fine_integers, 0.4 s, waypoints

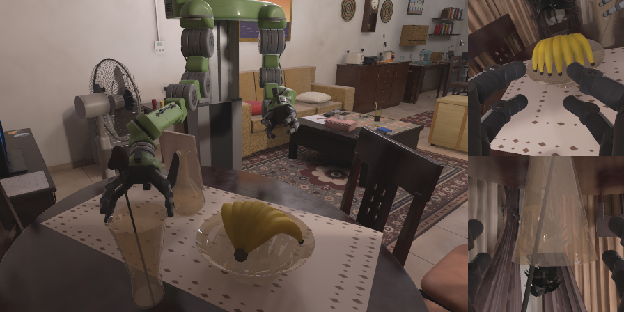R 641 -690 181, 78 -41 -47, 47 88 0, 115, tips 18 -66 147, 18 66 146, -18 66 146, -18 -66 146. L 558 -194 260, 66 -72 -21, -74 -58 -33, 36, tips 18 26 147, 18 -26 147, -18 -26 147, -18 26 147. Camera 1243 -868 526, -76 55 -35, 59 81 -1
64149,-68986,18093,4999,20108,-2945,11547,1843,-6586,14670,1842,6562,14643,-1842,6588,14640,-1842,-6588,14640,55829,-19370,25992,18562,-12328,17526,3642,1842,2622,14671,1842,-2620,14676,-1842,-2620,14675,-1842,2622,14677

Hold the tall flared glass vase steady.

69613,-70761,13475,4967,19748,-3070,11532,1843,-6576,14675,1842,6500,14638,-1842,6527,14635,-1842,-6526,14635,55809,-19369,25989,18554,-12327,17530,3673,1842,2619,14674,1842,-2689,14653,-1842,-2689,14653,-1842,2688,14655
